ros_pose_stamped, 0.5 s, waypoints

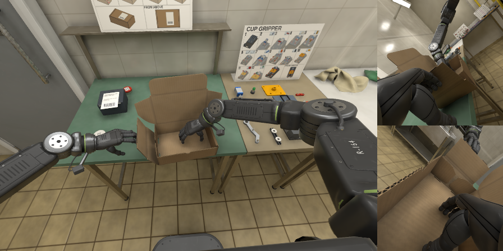R 511 -48 864, 1 1 -100, -3 100 1, 68, tips 13 -1 104, 18 80 105, 4 79 105, -11 80 102, -24 81 90. L 444 188 940, 17 -43 -89, -32 83 -46, 61, tips 13 -2 104, 18 -76 105, 3 -76 105, -10 -77 102, -23 -78 91. Base. Camera 126 -5 1437, 63 -5 -77, -7 -100 0
right_pose: {position: {x: 0.5111, y: -0.0484, z: 0.8643}, orientation: {x: -0.016, y: 1.000, z: 0.006, w: 0.003}}
right_gripper: {position: 0.0684}
right_thumb: {thumb_x: 0.0128, thumb_y: -0.0012, thumb_z: 0.1044}
right_index: {index_x: 0.0180, index_y: 0.0802, index_z: 0.1048}
right_middle: {middle_x: 0.0037, middle_y: 0.0794, middle_z: 0.1051}
right_ring: {ring_x: -0.0109, ring_y: 0.0804, ring_z: 0.1017}
right_little: {little_x: -0.0238, little_y: 0.0806, little_z: 0.0896}
left_pose: {position: {x: 0.4438, y: 0.1882, z: 0.9397}, orientation: {x: -0.176, y: 0.955, z: -0.235, w: 0.046}}
left_gripper: {position: 0.0614}
left_thumb: {thumb_x: 0.0127, thumb_y: -0.0023, thumb_z: 0.1045}
left_index: {index_x: 0.0178, index_y: -0.0764, index_z: 0.1055}
left_middle: {middle_x: 0.0035, middle_y: -0.0763, middle_z: 0.1052}
left_ring: {ring_x: -0.0103, ring_y: -0.0769, ring_z: 0.1021}
left_little: {little_x: -0.0234, little_y: -0.0784, little_z: 0.0905}
base: {forward: 0.0000, left: 0.0000, turn_left: 0.000}

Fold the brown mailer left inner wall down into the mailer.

right_pose: {position: {x: 0.5105, y: -0.0490, z: 0.8550}, orientation: {x: -0.015, y: 1.000, z: 0.000, w: -0.001}}
right_gripper: {position: 0.0744}
right_thumb: {thumb_x: 0.0159, thumb_y: -0.0014, thumb_z: 0.1046}
right_index: {index_x: 0.0179, index_y: 0.0795, index_z: 0.1045}
right_middle: {middle_x: 0.0023, middle_y: 0.0897, middle_z: 0.1059}
right_ring: {ring_x: -0.0109, ring_y: 0.0805, ring_z: 0.1016}
right_little: {little_x: -0.0236, little_y: 0.0802, little_z: 0.0897}
left_pose: {position: {x: 0.4754, y: 0.1192, z: 0.9700}, orientation: {x: -0.059, y: 0.986, z: -0.158, w: 0.009}}
left_gripper: {position: 0.0622}
left_index: {index_x: 0.0178, index_y: -0.0765, index_z: 0.1054}
left_middle: {middle_x: 0.0034, middle_y: -0.0779, middle_z: 0.1051}
left_ring: {ring_x: -0.0104, ring_y: -0.0770, ring_z: 0.1021}
left_little: {little_x: -0.0229, little_y: -0.0778, little_z: 0.0907}
base: {forward: -0.0001, left: 0.0000, turn_left: 0.000}
